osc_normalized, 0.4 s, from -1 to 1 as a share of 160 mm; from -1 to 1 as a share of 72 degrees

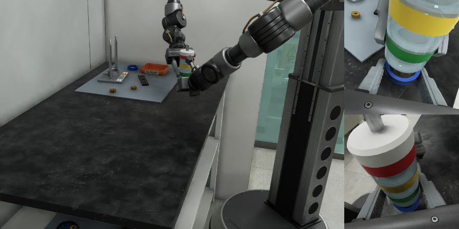R 359 -244 916, 23 84 -50, 97 -26 0, 53. L 360 -234 858, -22 -84 -50, -97 26 0, 53. Base. Camera 1145 935 1348, -49 -78 -39, -86 51 4

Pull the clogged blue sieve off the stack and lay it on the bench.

[0.230, -0.214, -0.019, -0.001, 0.001, -0.171, 0.19, 0.099, 0.146, -0.044, 0.102, 0.011, 0.109, 0.19, 0.000, 0.000, 0.000]
